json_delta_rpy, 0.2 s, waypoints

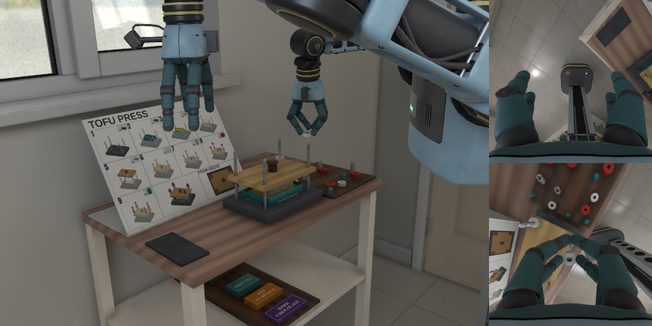R 294 -413 200, -3 -15 -99, -97 24 0, 0, tips 19 -6 131, 19 8 131, -19 16 131, -19 -20 131. L 495 87 347, 0 0 -100, 0 -100 0, 112, tips 19 66 131, 19 -66 131, -19 -66 131, -19 66 131. Base. Camera 334 778 489, 11 -95 -31, -99 -10 -3

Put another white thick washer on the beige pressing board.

{"right": {"position": {"x": 0.2, "y": 5.1, "z": -8.4}, "rotation": {"roll": 0.4, "pitch": 0.1, "yaw": -0.9}, "thumb": {"thumb_x": 0.0, "thumb_y": 2.9, "thumb_z": -1.0}, "index": {"index_x": 0.0, "index_y": -3.6, "index_z": -1.4}, "middle": {"middle_x": 0.0, "middle_y": -6.0, "middle_z": -1.7}, "ring": {"ring_x": 0.0, "ring_y": 5.9, "ring_z": -1.5}}, "left": {"position": {"x": 0.1, "y": -0.1, "z": -0.1}, "rotation": {"roll": -0.1, "pitch": -0.1, "yaw": 0.0}}, "base": {"forward": 0.3, "left": 0.3, "turn_left": 0.0}}
